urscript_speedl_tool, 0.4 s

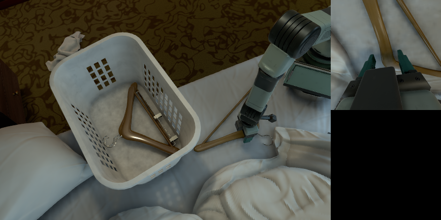R 227 1178 468, 0 100 1, -22 -1 98, 65. Camera 1808, -8 89 45, 100 9 0

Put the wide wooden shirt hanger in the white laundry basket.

speedl(in_tool([-0.001, 0.001, 0.026, 0.00, 0.00, 0.00]), a=5)
rq_move(79)
